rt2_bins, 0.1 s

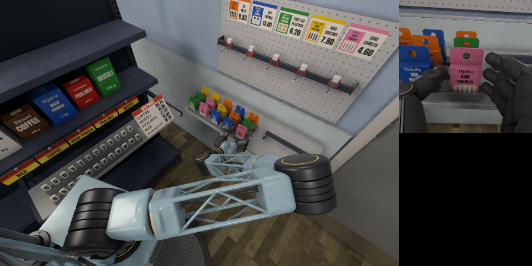R 687 -248 48, 92 -37 -15, -38 -93 0, 63, tips 0 -44 176, 30 42 178, 0 42 178, -30 42 178. Base. Camera 44 -285 835, 57 24 -78, 35 -94 -4

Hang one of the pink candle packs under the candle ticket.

0 128 128 128 128 128 128 154 128 130 128 128 127 128 128 127 128 128 127 128 128 128 128
